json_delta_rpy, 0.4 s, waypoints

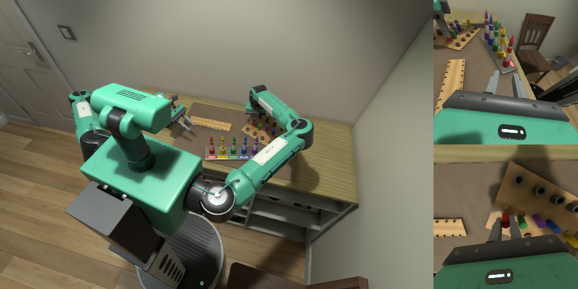R 708 -168 66, 1 0 -100, 33 -94 0, 17. L 466 103 135, -13 -89 -44, -99 15 1, 30. Base. Camera -183 -379 1044, 53 27 -80, 44 -90 -1

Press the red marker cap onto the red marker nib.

{"right": {"position": {"x": -114.7, "y": 56.1, "z": 75.3}, "grip": 0.00}, "left": {"position": {"x": -0.6, "y": 0.0, "z": 0.3}, "rotation": {"roll": 0.1, "pitch": 0.0, "yaw": 0.0}}, "base": {"forward": -0.1, "left": 0.0, "turn_left": 0.0}}
